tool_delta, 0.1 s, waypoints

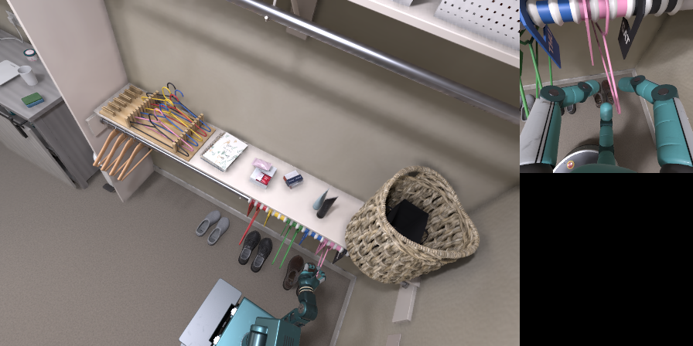R 459 1395 360, 52 63 58, 48 34 -81, 33, tips 0 -20 152, 23 14 152, -23 13 153. Base. Camera 2320, 11 83 54, 99 -14 0

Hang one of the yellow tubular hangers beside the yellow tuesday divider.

R524488478500500499501t500500500i500500500m500500500 B500500500
